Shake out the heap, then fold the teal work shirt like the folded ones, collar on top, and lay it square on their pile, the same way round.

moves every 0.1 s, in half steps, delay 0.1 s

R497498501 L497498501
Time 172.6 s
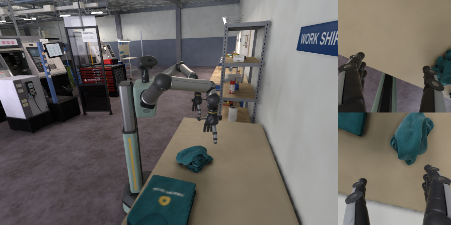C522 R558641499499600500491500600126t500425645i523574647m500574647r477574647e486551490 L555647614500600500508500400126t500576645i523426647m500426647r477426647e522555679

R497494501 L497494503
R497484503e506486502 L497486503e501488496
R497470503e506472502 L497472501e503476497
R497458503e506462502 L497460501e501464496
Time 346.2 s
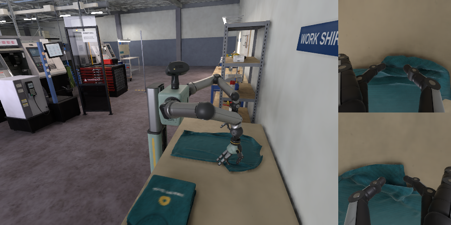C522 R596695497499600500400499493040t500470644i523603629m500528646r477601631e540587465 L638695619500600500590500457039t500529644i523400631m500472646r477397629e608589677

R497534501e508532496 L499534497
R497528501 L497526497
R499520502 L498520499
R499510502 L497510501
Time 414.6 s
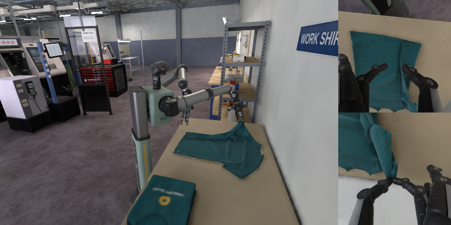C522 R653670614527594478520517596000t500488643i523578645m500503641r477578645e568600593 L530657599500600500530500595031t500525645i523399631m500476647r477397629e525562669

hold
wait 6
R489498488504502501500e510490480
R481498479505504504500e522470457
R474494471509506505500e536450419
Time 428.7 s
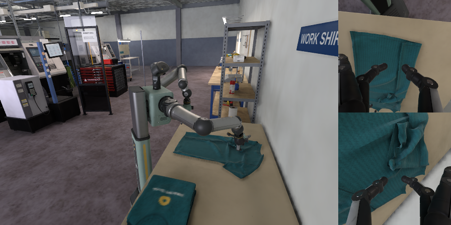C522 R625688537536585539557447563030t500475645i523603629m500523647r477602630e538609468 L531657599500600500530500595031t500525645i523399631m500476647r477397629e525562670

hold
R496492499497494501500t500497500m500503500
R497484497493486502500t500495500m500505500
R497476495489478503500
R495472494486470504500
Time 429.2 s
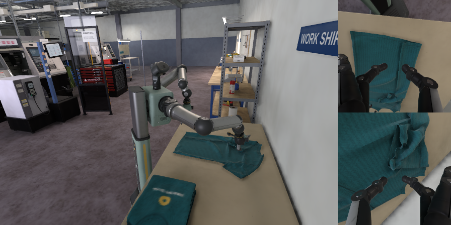C522 R625687536533586539554449567034t500473645i523603629m500525647r477602630e539609468 L530657599500600500530500595031t500525645i523399631m500476647r477397629e525562670

R495470496486468504500
R495470496486468504500e529478522
R495470494484468503500
R495472494484468505500
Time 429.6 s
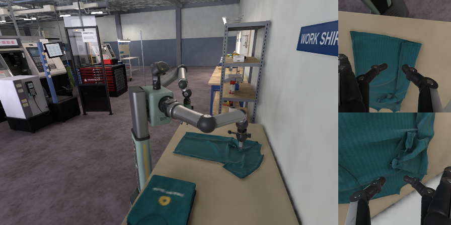C522 R624681535522590537538457582040t500471645i523603629m500528647r477602630e544606472 L531657599500600500530500595031t500525645i523399631m500476647r477397629e525562670

R494474498486468506500
R496474499484468503500
R494476498484468503500
R494476500486468506500e535472534
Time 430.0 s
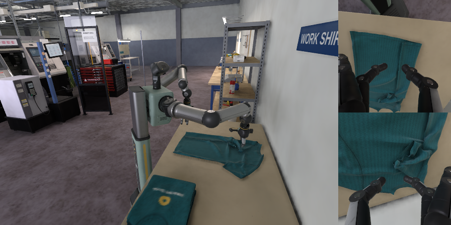C522 R624676533511595530517469593040t500470645i523603629m500528647r477602630e551602477 L531657599500600500530500595031t500525645i523399631m500476647r477397629e525562670

R496478501486468506500e533462536
R496478501484468503500e530460537
R495478503484468503500e528458538
R495480503484468503500e525458539
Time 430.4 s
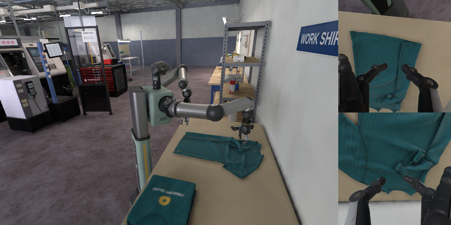C522 R623671533501598521493479598040t500470645i523603629m500528647r477602630e557594484 L530657599500600500530500595031t500525645i523399631m500476647r477397629e525562670

R495482503489468501500e518464531
R495484503494466498500e507476517
R495484503497464497500
R493486502497464497500
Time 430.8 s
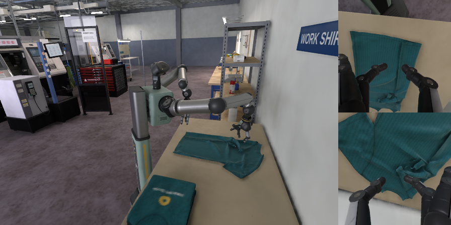C522 R622668533497599513469487594040t500470645i523603629m500528647r477602630e560587489 L531657599500600500530500595031t500525645i523399631m500476647r477397629e525562670

R494484505499466497500
R494484505499466497500
R492484504497464497500
R492486506497464497500
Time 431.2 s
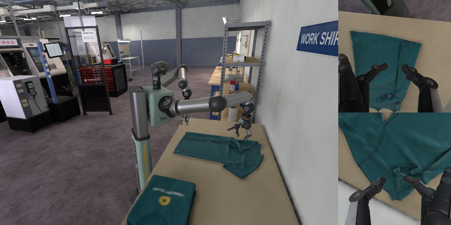C522 R622665533495599510444489582040t500470645i523603629m500528647r477602630e561585491 L530657599500600500530500595031t500525645i523399631m500476647r477397629e525562670

R492486506497464497500
R494486506499466497500
R494486506499466496500
R492486506497464495500
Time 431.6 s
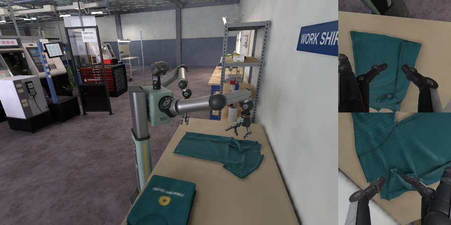C522 R621662534495600507424491564040t500470645i523603629m500528647r477602630e561582492 L530657599500600500530500595031t500525645i523399631m500476647r477397629e525562670

R492486506497464497500
R491486508499466497500
R491488508499466497500
R493490508497464497500
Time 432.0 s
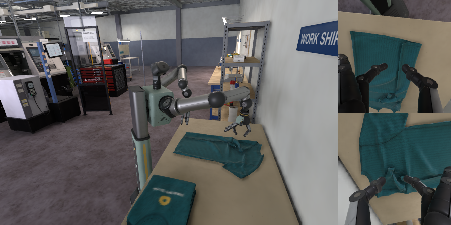C522 R619660535496600505409494541040t500470645i523603629m500528647r477602630e561580493 L530657599500600500530500595031t500525645i523399631m500476647r477397629e525562670

R493490510497466497500e501484511
R493490510497466497500e501484511
R493490510499464497500e498488506
R491492510499464497500
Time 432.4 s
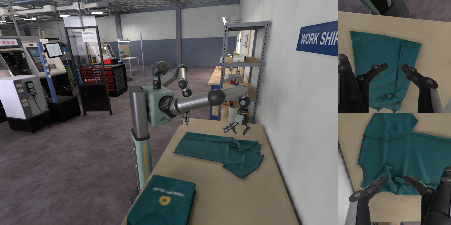C522 R618658537498600502401497512040t500470645i523603629m500528647r477602630e560576494 L530657599500600500530500595031t500525645i523399631m500476647r477397629e525562670

R491492510497466497500
R492494512497468497500
R493496510499472497500
R496496507499480497500
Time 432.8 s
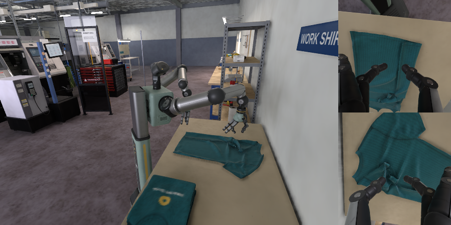C522 R617657539499600500401499486040t500470645i523603629m500528647r477602630e560575495 L530657599500600500530500595031t500525645i523399631m500476647r477397629e525562670

R496496505
R497498503500496500500
hold
hold
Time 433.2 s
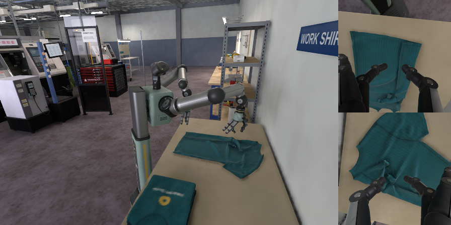C522 R617657540500600500402500479040t500470645i523603629m500528647r477602630e560575495 L530657599500600500530500595031t500525645i523399631m500476647r477397629e525562670

B500499500
B496495500
B488486501
B479475502
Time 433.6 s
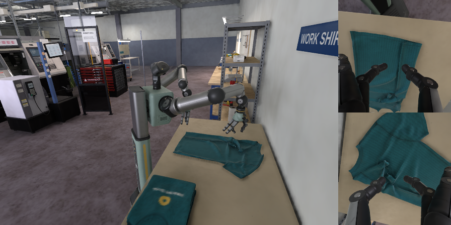C522 R617657540500600500402499479040t500470645i523603629m500528647r477602630e560575494 L530657599500600500530500595031t500525645i523399631m500476647r477397629e524562669

R492496491 B472465502
B467459501
B464455502
B462453502
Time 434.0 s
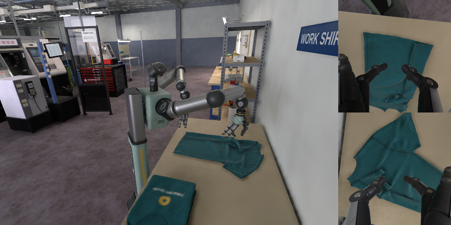C522 R611657523500600500402500478040t500470645i523603629m500528647r477602630e554575477 L524657581500600500530500595031t500525645i523399631m500476647r477397629e519562651

B462453502
B464455502
B469461502
B474468502
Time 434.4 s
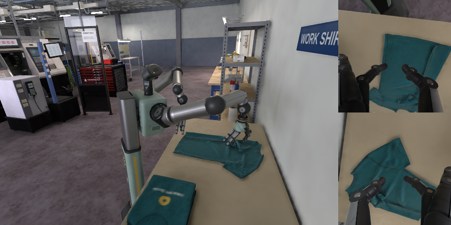C522 R604657498500600500403500478040t500470645i523603629m500528647r477602630e548575453 L517657556500600500529500596031t500525645i523399631m500476647r477397629e511562627

B481478501
B490487501
hold
hold
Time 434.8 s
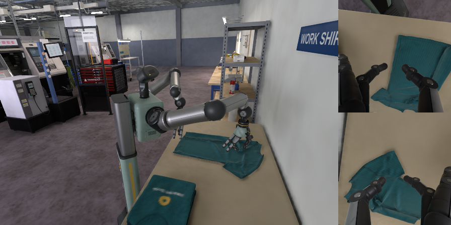C522 R600657485500600500403500477040t500470645i523603629m500528647r477602630e545575441 L513657543500600500529500596031t500525645i523399631m500476647r477397629e506562615

hold
hold
hold
hold
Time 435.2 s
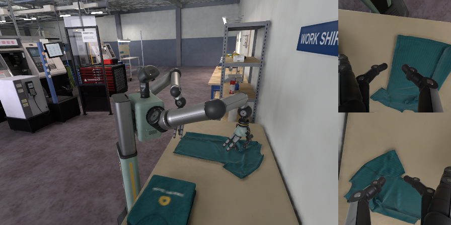C522 R601657487500600500403500477040t500470645i523603629m500528647r477602630e545575440 L513657544500600500529500596031t500525645i523399631m500476647r477397629e507562614

hold
hold
hold
hold
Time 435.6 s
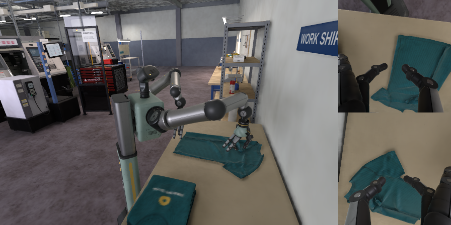C522 R601657486500600500403500477040t500470645i523603629m500528647r477602630e545575440 L513657544500600500529500596031t500525645i523399631m500476647r477397629e506562614

R497510497500496500500t500504500m500497500 L493512502t500499500m500501500
R499526496500490500500t500503499m500496499 L490526505
R502542494500486500500t500513497i500498502m500481495r500499501 L488542511498502499500
R502554492499482502500t500502500i500499500m500498500r500501499 L487554515498504499500
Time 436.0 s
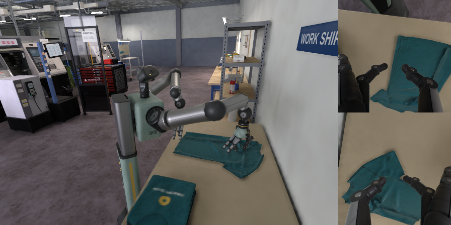C522 R601660486499600500404499474036t500472645i523603629m500526646r477602630e545576440 L513660544500600500529500596031t500525645i523399631m500477647r477397629e507564614

R503560490497480501500t500504499m500495499 L484560516497504501500
R503558490498480499500t500498501i500501499m500506502 L483560515
R501556490500480500500i500504496 L483558515498502499500
R502558488500480500500i500504496 L483558514498502499500
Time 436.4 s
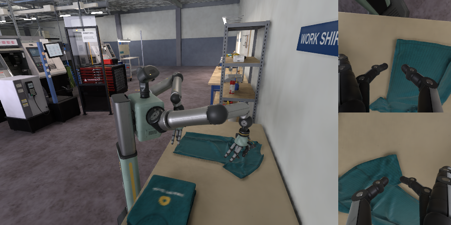C522 R602673484498600499408498460024t500477644i523599632m500519645r477601630e547581440 L510673547499600499531502595030t500525645i523399631m500477647r477397629e511572616

R503558490499480502500i500504496m500502501 L483558514498502499500e514534502
R503558490499482502500i500502498e515532507 L484558516498504499500e512534502
R500544494500486500500e511536499 L488546513
R499530496500490500500e507530498 L489532507
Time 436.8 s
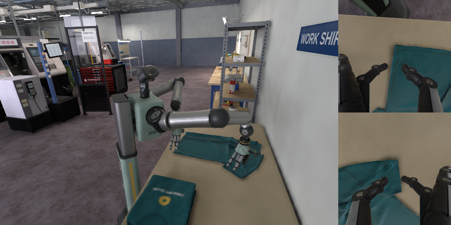C522 R603688481497600498416496446029t500476645i523599632m500523647r477601630e550589441 L507687551499600497533503594030t500525645i523399631m500477647r477397629e515581617

R499514497500494500500e506518502 L492516504
L495504503
hold
hold
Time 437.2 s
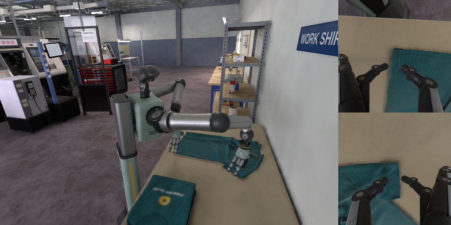C522 R603691480496600498418496442029t500476645i523599632m500523647r477601630e551591440 L506691551499600497533503594030t500525645i523399631m500477647r477397629e516583617

R497506501i500503498 L499506502
R498514499 L499516502
R500522500i500504496 L499524502
R499528502i500502498 L499528502
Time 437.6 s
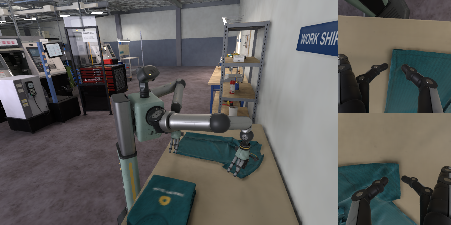C522 R603692480496600498418496443029t500476645i523600631m500523647r477601630e551592441 L506693552499600497533503594030t500525645i523399631m500477647r477397629e516584616

R499532502e508528502 L499532502
R499530502 L497532501
R498526499 L497526503
R499518502 L497518503
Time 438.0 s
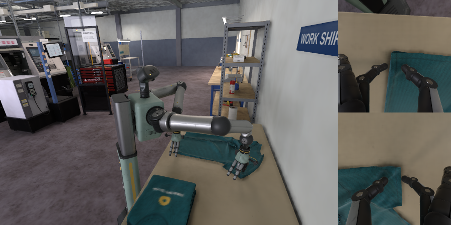C522 R604699480496600498418496443029t500476645i523602629m500523647r477601630e552596441 L506699552499600497533503594030t500525645i523399631m500477647r477397629e518590615

L499508502
hold
hold
hold
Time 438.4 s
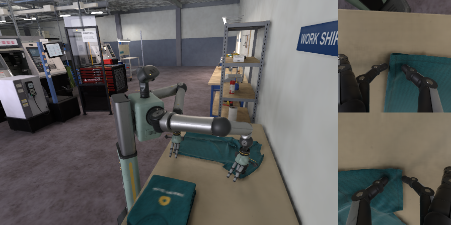C522 R604702480497600498418496443029t500476645i523602629m500523647r477601630e553597442 L506702552499600497533503594030t500525645i523399631m500477647r477397629e518592615

hold
L497500501
R497500501
R497502501 L497502501
R498504499 L497502501
R498504499 L497504501
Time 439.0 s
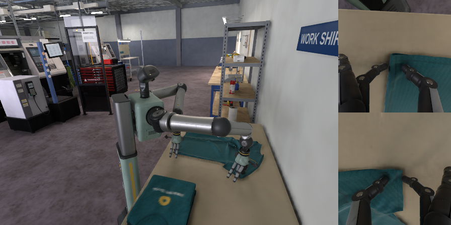C522 R604703480497600498418496443029t500476645i523602629m500523647r477601630e553598442 L506703552499600497533503594030t500525645i523399631m500477647r477397629e518592615

R497502501
R497502501 L496502501
R497502501 L496504499
R496504501 Lt500501500
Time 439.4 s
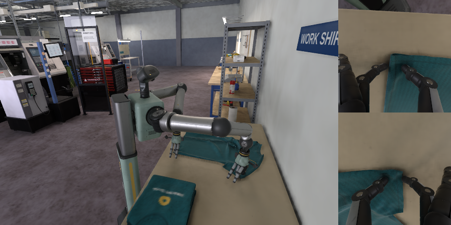C522 R604704480497600498418496443029t500476645i523602629m500523647r477601630e553598442 L506703552500600497533503594029t500524645i523399631m500477647r477397629e519592615

Rt500499501 L497502501
R496502499t500500501m500498500 L497502501497500501500t500499500i500498498m500502500
R498502499t500502500m500494499r500501499 L499502504t500498500i500499499m500504499r500501501
R499504502t500510497i500496504m500483494r500499501 Lt500492498i500501500m500513496r500504503
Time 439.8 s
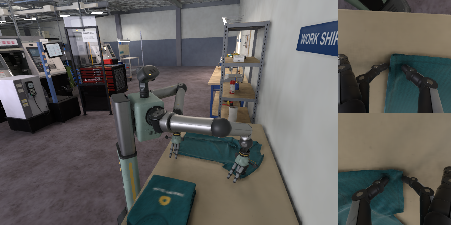C522 R604704480497600499418497443028t500477645i523602629m500522647r477601630e553598442 L506703552499600497533503594029t500524645i523399631m500478647r477397629e518592615

R501504503498500499500t500520492i500494505m500470486r500496503 L498502506t500498500i500498498m500503500r500500501
R499502502t500527487i500494505m500462477r500494505 L500502506t500497501m500502501r500499499
R499500502t500524489i500494505m500471483r500493506 L500502506t500498501m500499502
R501500503i500494505m500475486r500494505 Lt500498501m500503500
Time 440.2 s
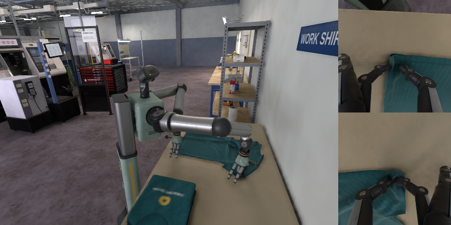C522 R605704481497600498418497443000t500488641i523597634m500504640r477597634e554598443 L506703553499600497533503594018t500519644i523401632m500483646r477398630e518592616

R503500503t500521490i500493505m500475485r500494504 L500502506t500497501m500504500
R501502504t500522489m500472483r500496503 L500502506t500497501m500505500
R501502504t500524487m500471481r500497502 L500504506t500497501m500504500
Ri500496503m500470481r500496502 Lt500497501m500505500
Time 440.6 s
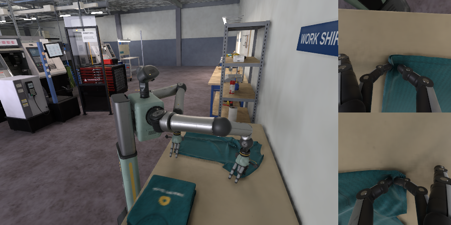C522 R606704482498600498418497443000t500489642i523590639m500505641r477591639e554598444 L507703554499600497533503594010t500515644i523400632m500487647r477398629e518592617

R499504502i500495503m500469480r500498501 Lt500497501m500505500
Ri500496502r500498501 L497502501t500497501m500505500
Ri500499500r500496502 Lt500497501m500506500
Ri500499500 Lt500496500m500506499
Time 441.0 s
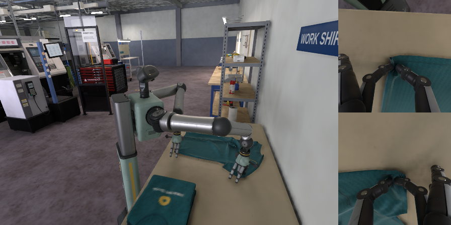C522 R606704482498600498418497443000t500489642i523585642m500505641r477587641e555599444 L507703554499600497533503594002t500511645i523400631m500491647r477398629e518592618

R497502501i500497502r500496502 Lt500496500m500507499
Rt500524486i500495502r500496502 Lt500501500m500507499
Ri500496502r500496502 Lt500494498i500498498m500512495r500501501
L497502501t500481491i500501500m500529483r500504503
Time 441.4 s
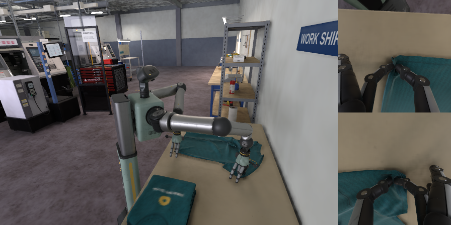C522 R606704482498600498418497443000t500489642i523582644m500504641r477582643e555599444 L507703554499600497533503594000t500511645i523400631m500493648r477398629e518592618

Ri500497501r500497501 Lt500471483i500504503m500542468r500506505
Lt500468480i500506504m500545463r500506505
Rr500498501 Lt500469480i500505504r500506505
L498504499i500503502r500506505
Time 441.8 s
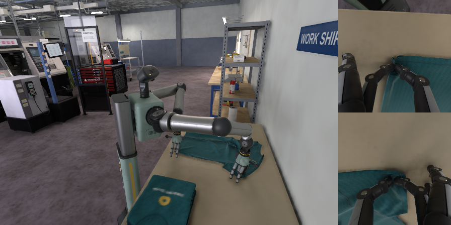C522 R606704482498600498418497443000t500489642i523578645m500504641r477578645e555599444 L507703554499600497533503594000t500509645i523409639m500494648r477404634e518592618

Lr500507505
L497502501i500501500r500507504
L497502501i500503502r500507504
Li500505503r500507504
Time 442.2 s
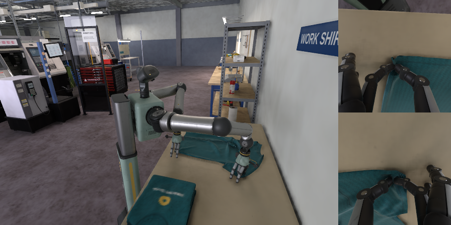C522 R606704482498600498418497443000t500489642i523578645m500504641r477578645e555599444 L507703554499600497533503594000t500509644i523411640m500494648r477411639e518592618

Li500505503r500507504
Li500503501r500507504
Li500502501r500506503
Li500503501
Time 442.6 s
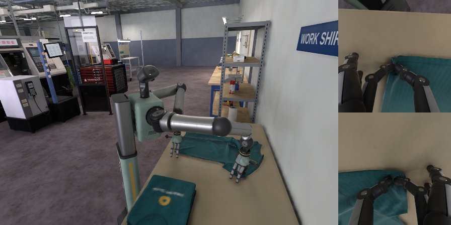C522 R606704482498600498418497443000t500489642i523578645m500504641r477578645e555598444 L507703554499600497533504594000t500509644i523416642m500494648r477420644e518592618

R498498499500498500500 L497500501i500504502r500503501
R497488501498494499500 L497496501
R497476503496492499500t500525486 L497490501i500504502
R498466506495490496500m500469479 L497486503497500501500i500503501
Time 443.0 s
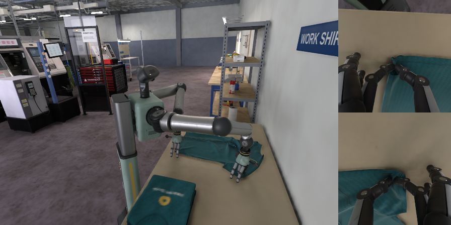C522 R606703482498600497420496440000t500488642i523578645m500504641r477578645e554598444 L507702554499600497533504594000t500509644i523419644m500494648r477423645e518592618

R499460510495490496500 L498484506
R500458513495490496500 L500482506497500501500
R503456518495488496500 L500482506497500501500
R506456521493486496500 L501482509496500501500
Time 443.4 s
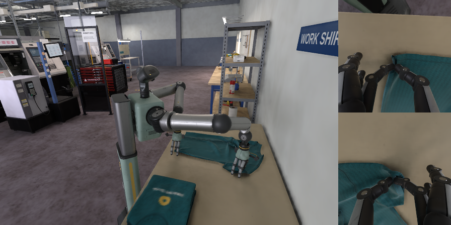C522 R607694484502600493426496433000t500488643i523578645m500504641r477578645e554593445 L507699555498600495533506594000t500508644i523422645m500494648r477423645e516590622

R508452528493486496500 L502482513
R509450537493484496500 L501480515497500501500
R508456534493486496500 L502482513497500501500
R504476520497492497500 L499490508
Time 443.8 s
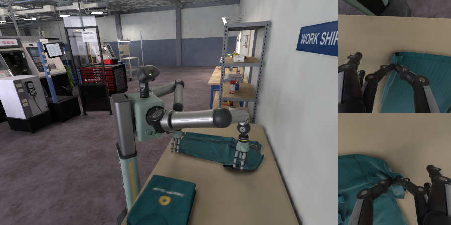C522 R609685490506599489433496426000t500488643i523578645m500504641r477578645e556589449 L508695558497600492533508594000t500508644i523422645m500494648r477423645e514588626

R498492506
hold
R498498499
Lt500471482
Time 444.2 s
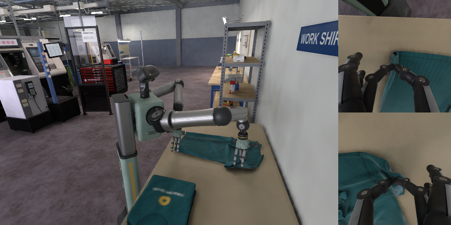C522 R610683491507599488434495425000t500488643i523578645m500504641r477578645e556588451 L508694558497600492533509594000t500508644i523422645m500494648r477423645e513587628

hold
hold
R497498501
hold
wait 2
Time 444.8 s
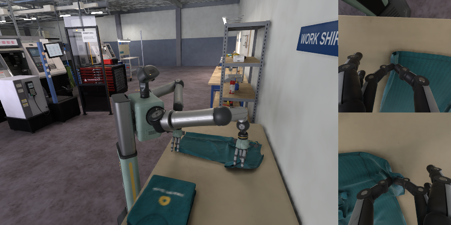C522 R610683492507599488434495425000t500488643i523578645m500504641r477578645e556588451 L508694558497600492533509594000t500508644i523422645m500494648r477423645e513587628

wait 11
R503476524497494497500 L501488509498500499500
R512456548494486494500 L505480518496500499500
R518450562492482493500t500526485e515464564 L506480527496500501500
R519456567491482495500m500468478e514460574 L505482529495500503500
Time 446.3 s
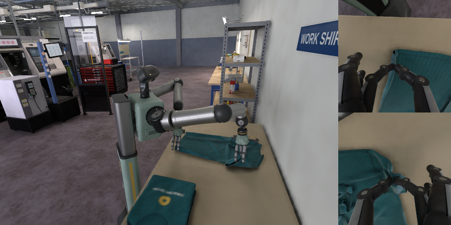C522 R612678498510598486439495421000t500488643i523578645m500504641r477578645e557585455 L509692561497599490534510594000t500508644i523422645m500494648r477423645e511586631

R522460570492482493500e512460581 L507484530
R525466573492480493500e511472583 L507486530496500501500
R526474576492480493500e512484588 L507490532496500501500
R525480579492482493500t500527484 L509492532497500501500
